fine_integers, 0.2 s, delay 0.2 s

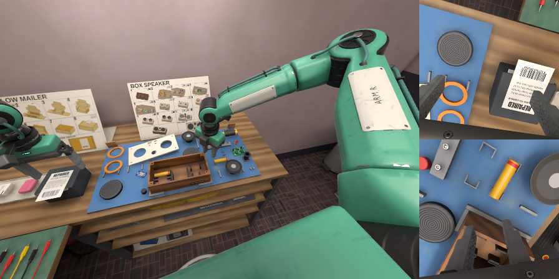R 525 -156 100, 1 0 -100, -83 -56 -1, 34. L 538 344 181, -1 0 -100, 0 100 0, 110. Base. Camera 133 -25 577, 68 -23 -70, -32 -95 0
52546,-15598,9991,-27726,14679,-62,3438,53767,34392,18149,-17,-31332,16,11000,0,0,0

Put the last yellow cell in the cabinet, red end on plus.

52424,-21131,7016,-21754,22629,-45,3438,53749,34343,18135,-15,-31329,-1,11000,-3,4,4
